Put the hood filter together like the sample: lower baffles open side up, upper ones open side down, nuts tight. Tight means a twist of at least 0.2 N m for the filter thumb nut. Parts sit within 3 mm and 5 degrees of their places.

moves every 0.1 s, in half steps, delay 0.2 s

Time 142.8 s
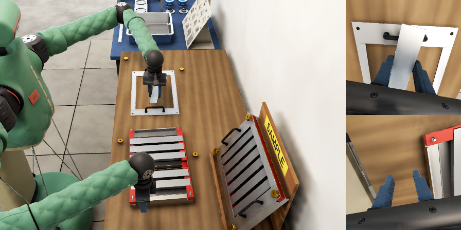C541 R479770429500600500492500600036e369718366 L480774589500600501401500517035e432715705

L492498396500538500500
L491496392500540500500
L490496394500540500500
L492496396498538500500e552500402
L492496394498538498500
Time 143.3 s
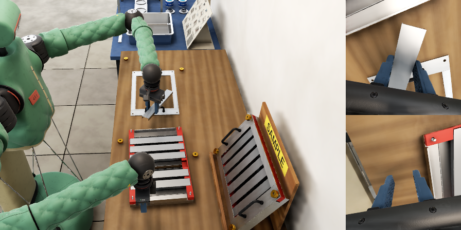C541 R479769429500600500492500600036e369719366 L479774563499600501412499548035e445715687

L492496396498538498500
L490498394500540500500
L490496394500540500500
L492496396498538500500
L490498394498540500500
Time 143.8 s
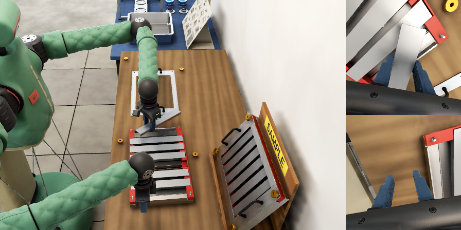C541 R479769429500600500492500600036e369718366 L477774534499600501436499576035e457714661

L490498394498540502500e522506388
L490500394498540502500
L492502396498538502500
L490510404498536502500
L490516415498532502500
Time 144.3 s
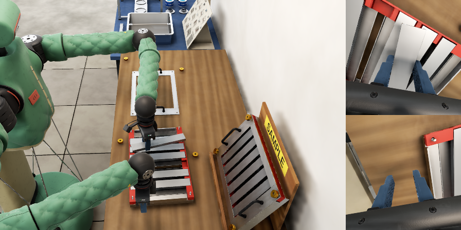C541 R479770429500600500492500600036e369718366 L475774505498600500467499595035e463715634

L495520444498522502500
L496520469500512502500
L498512489
hold
L497496504498500498500
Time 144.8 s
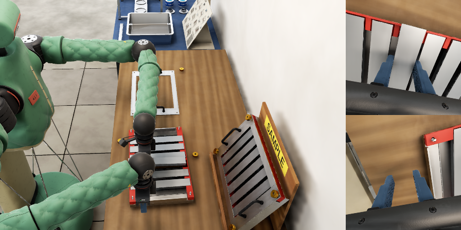C541 R479769430500600500492500600036e369718367 L474780488495600500488499599035e464720615

hold
L498496502
hold
hold
L497496504
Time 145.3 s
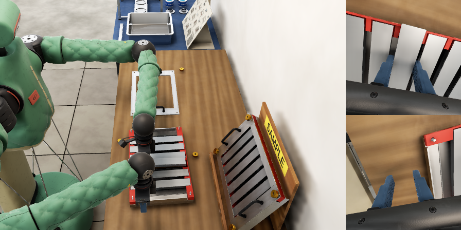C541 R479769429500600500492500600036e369718366 L474780488496600499488500599035e464720614

L497496505
hold
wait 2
L504506503500498500500
L507512505
L507510505
